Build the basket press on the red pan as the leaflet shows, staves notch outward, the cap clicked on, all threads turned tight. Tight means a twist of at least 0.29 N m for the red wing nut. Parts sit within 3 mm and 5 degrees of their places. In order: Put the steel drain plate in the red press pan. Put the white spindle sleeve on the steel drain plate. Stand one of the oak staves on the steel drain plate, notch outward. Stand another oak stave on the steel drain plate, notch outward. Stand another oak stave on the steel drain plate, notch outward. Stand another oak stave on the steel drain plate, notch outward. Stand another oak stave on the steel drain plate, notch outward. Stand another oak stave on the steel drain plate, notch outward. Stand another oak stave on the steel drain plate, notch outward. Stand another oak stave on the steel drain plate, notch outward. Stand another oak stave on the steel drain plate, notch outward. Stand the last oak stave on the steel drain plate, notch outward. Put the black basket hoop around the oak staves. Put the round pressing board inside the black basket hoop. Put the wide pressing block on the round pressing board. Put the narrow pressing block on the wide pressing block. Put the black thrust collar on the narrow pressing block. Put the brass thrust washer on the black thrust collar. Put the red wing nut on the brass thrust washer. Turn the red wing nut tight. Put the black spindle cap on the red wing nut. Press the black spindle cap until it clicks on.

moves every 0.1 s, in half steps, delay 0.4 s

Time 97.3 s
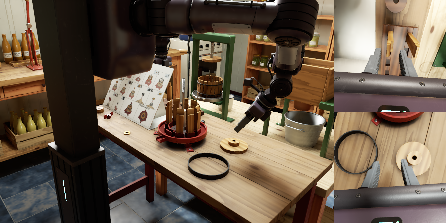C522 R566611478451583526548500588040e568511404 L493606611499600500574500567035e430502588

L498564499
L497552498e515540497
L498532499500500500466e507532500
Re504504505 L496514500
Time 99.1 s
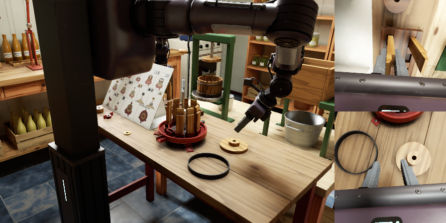C522 R566611478451583526548500588040e567512404 L493616611500600500574500567014e431510589

L575402447502566501500
L572412431502576501500
L567420416500582500500
L554432399498590499500e547450463
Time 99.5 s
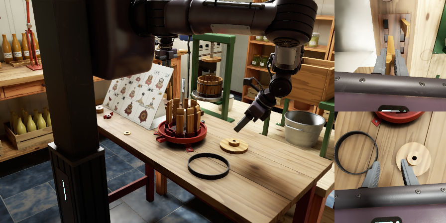C522 R566611478451583526548500588040e567512404 L502591607500600500584500554014e432499587

L538444388498594499500e537450464
L519458377500596500500e523458469
L499474370500598500500e512466475
L479490370498596499500e504472481
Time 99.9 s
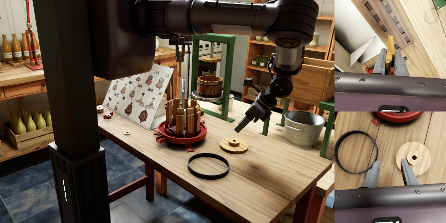C522 R566611478451583526548500588040e567512404 L518573591500600500600500496014e445487581

L462502371498594499500
L446514378498590499500
L436526384498584499500
L433540389498582499500
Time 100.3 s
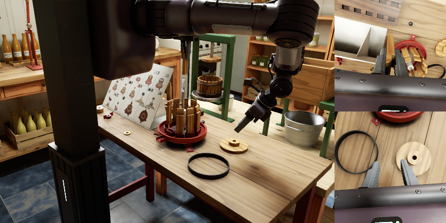C522 R566611478451583526548500588040e567512404 L521565563500600500570500429014e449476574

L431554395499580502500e529504487
L439570402499578502500e549512480
L450582411500574500500e566526474
L475596423498568499500e581542464
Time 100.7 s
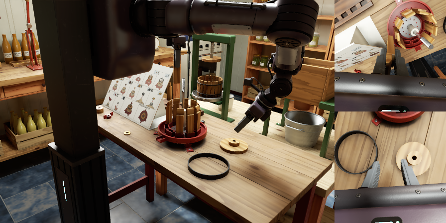C522 R566611478451583526548500588040e568512404 L509569536501600500510500400014e448473572

L501602438498558499500
L522590458498544499500
L532570472498530499500
L527546486500518500500
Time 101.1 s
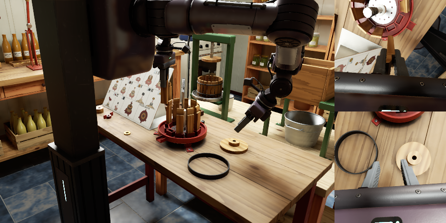C522 R566611478451583526548500588040e568512404 L498586515500600500452500412014e459476567

L517524494501508498500
L506510497
L500502500
L497498501500500500500
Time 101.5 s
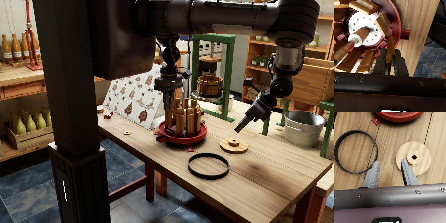C522 R566611478451583526548500588040e568512404 L503605506499600499428499431014e475487558

hold
hold
L497504501500502500500
L496512502502502501500
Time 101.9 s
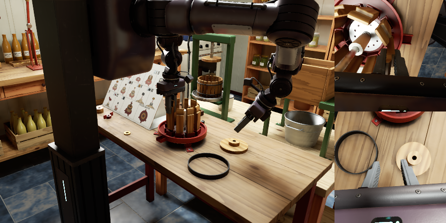C522 R566611478451583526548500588040e568512404 L505607506500600500426500432014e477489556

L496520502
L497524501
L497524501
L497520501
L497512501
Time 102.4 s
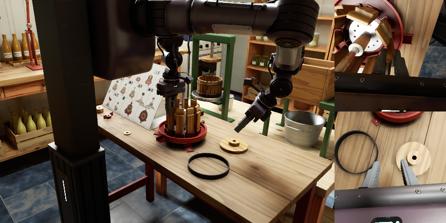C522 R566611478451583526548500588040e568512404 L505608506499600500426499433014e478490556

hold
hold
L496498500
L496498500500500500512
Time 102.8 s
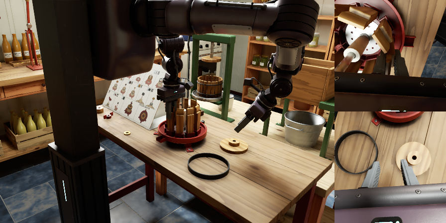C522 R566611478451583526548500588040e568512404 L505614506499600500426499433014e480494555

hold
hold
hold
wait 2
L498496499
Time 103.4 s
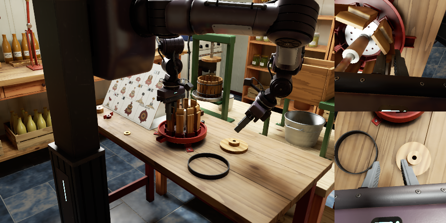C522 R566611478451583526548500588040e568512404 L505614506499600500426499433014e480494555

L498484499
L498468499
L497444501
L495422504
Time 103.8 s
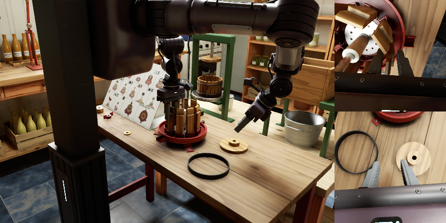C522 R566611478451583526548500588040e568512404 L505614506499600500426499433026e480494555

L491408520
L485404542499500502509e437428528
L482408571e420434539
L482416594500500500500
